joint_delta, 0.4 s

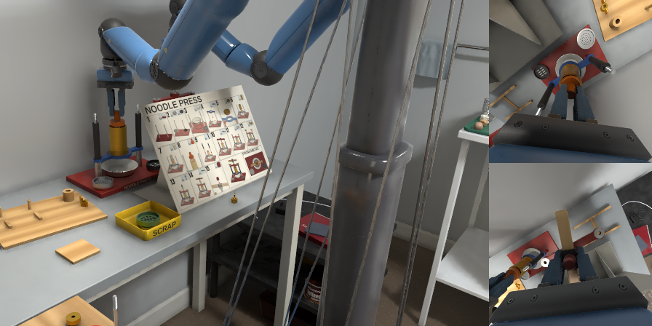R joints -11 30 92 -7 -112 -153, 619 -137 283, 20 -7 -98, -33 -94 0, 27. L joints -14 37 67 0 -104 -32, 630 82 209, 0 0 -100, 71 70 0, 17. Torso joints 792. Base. Camera -467 909 595, 56 -74 -37, -78 -62 6

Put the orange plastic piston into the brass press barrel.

R500500503500498500473 L499493471500536500483 B500500500
